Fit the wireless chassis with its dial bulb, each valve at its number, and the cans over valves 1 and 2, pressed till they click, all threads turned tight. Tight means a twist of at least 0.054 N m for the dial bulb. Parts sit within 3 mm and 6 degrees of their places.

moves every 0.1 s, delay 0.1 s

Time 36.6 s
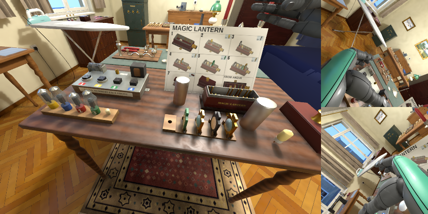C543 R558499318402499521521483596096t515488623i521606624m504606625r487607622l472604602e609581246 L395505283570500571570486430096t515512623i521394624m504394625r487393622l472396602e398585217 E496524

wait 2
Li501500500r500511501l500502501
Li502500500m501500500r500542494l502524507
Lm502500500r502564467l506554496
Lr503551448l507561468
Li501500500r502524456l505539455
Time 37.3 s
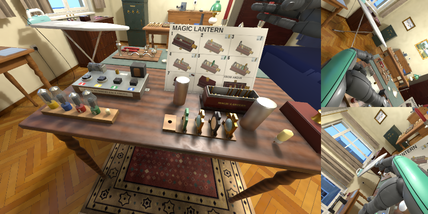C543 R558499318402499521521483596096t515488623i521606624m504606625r487607622l472604602e609581246 L395505283570499571570486430096t515512623i523395624m505394625r488437614l474422609e398585217 E496524

Lr501504479l501511465
Ll500499483
Lr500500498
Lr500499496l501500497
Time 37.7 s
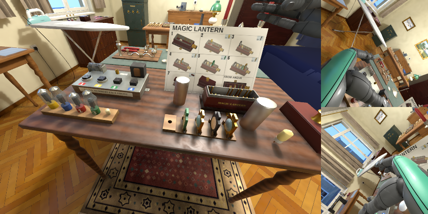C543 R558499318402499521521483596096t515488623i521606624m504606625r487607622l472604602e609581246 L395505283570500571570486430096t515512623i524395624m506394625r490461571l478461563e398585217 E496524

Ri501500500r500489501l500498501 Lr500499496
Ri502500500m501500500r500458494l502476507 Lr500500498
Rm502500500r502437467l506446496 Lr500500499
Rm502500500r503449447l507439468
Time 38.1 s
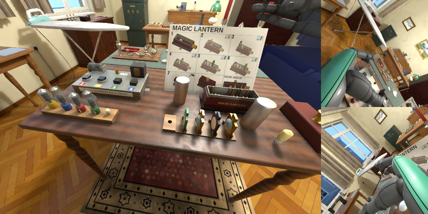C543 R558499318402499521521483596096t515488623i522605624m504606625r487591622l472598605e609581246 L395505283570500571570486430096t515512623i524395624m506394625r490460567l479461560e398585217 E496524

Ri501500500r502476456l504462454
Rr501496479l502488463
Rl500500483
Rr500501495l501500494
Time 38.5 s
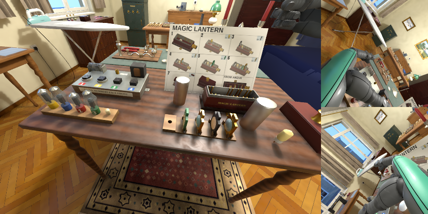C543 R558499318402499521521483596096t515488623i524605624m506606625r490540571l478539565e609581246 L395505283570500571570486430096t515512623i524395624m506394625r490460567l479461560e398585217 E496524

R500498499 L500498499
R500493498r500500498e504492495 L500494499e501495499
R500488498r500500499e507484490 L500488498501500500500e502489497
R500483497501500500500e506478488 L500483497e504484496
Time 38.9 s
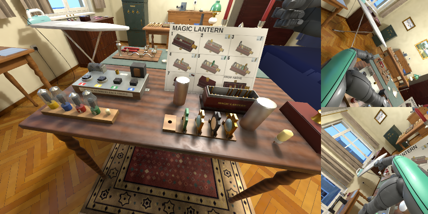C543 R558499318402499521521483596096t515488623i524605624m506606625r490540567l479539559e610581246 L395505283570499571570486430096t515512623i524395624m506394625r490460567l479461560e397585217 E496524

R500481498e504476488 L500481497e504481495
R500477499e504472489 L500478499e503477495
R500474499500500500500e505469490 L500475500e501474495
R500474500e505469491 L500474500500500500500e501474495
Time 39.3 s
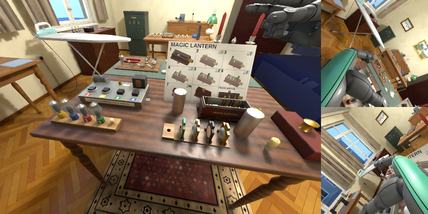C540 R558501323402499521521482596096t515488623i524605624m506606625r490540566l479539559e612581247 L395507287570499571571487430096t515512623i524395624m506394625r490460567l479461560e398587220 E496524

R501476500e504471491 L500476499e502475495
R501479500e502474491 L500479500e503477495
R500480500e501475492 L500479500e503478495
R500479500e501474493 L500479500e503478496
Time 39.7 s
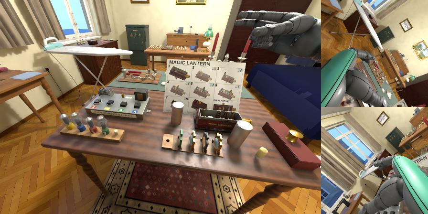C537 R557503329402499520520482596096t515488623i524605624m506606625r490540566l479539559e613581250 L394509293570499571571487430096t515512623i524395624m506394625r490460567l479461560e398589224 E496524

R500480500e501475492 L500480500e504479496
R500480500e501475493 L500480500e503478495
R500479500e502474494 L500478500e502477495
R500479500e502475494 L500479500e502478496
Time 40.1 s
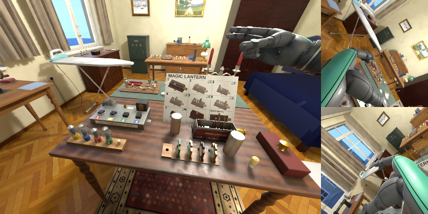C534 R557506335402499520520482596096t515488623i524605624m506606625r490540566l479539559e613582253 L394512299570499571571487430096t515512623i524395624m506394625r490460567l479461560e399591228 E496524

R500481501e501476494 L500481500e503479496
R500480501e501476494 L500480501e503479496
R500479500e502474495 L500478501e502477497
R500480500e501475494 L500480500e502478497
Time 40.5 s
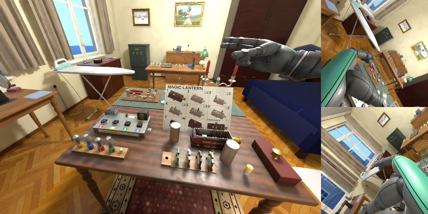C531 R556509340402499520520482596096t515488623i524605624m506606625r490540566l479539559e613582256 L393515304570499572571487431096t515512623i524395624m506394625r490460567l479461560e400593231 E496524

R500480501e501476495 L500480500e502479497
R500479501e502475496 L500479501e501478497
R500481500e501476495 L500481501e502479497
R500481500e501476495 L500480500e502479497
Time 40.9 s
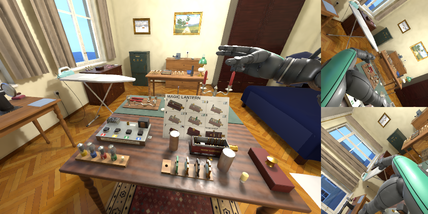C529 R556510345402499520520482596096t515488623i524605624m506606625r490540566l479539559e614582259 L393516308570499572571487431096t515512623i524395624m506394625r490460567l479461560e400594234 E496524

R500479501e502475496 L500479500e501477498
R500480501e502475496 L500480500e501478498
R500481501499500500500e502476496 L500481501e501479498
R500481501e502476496 L500481501499500500500e501479498
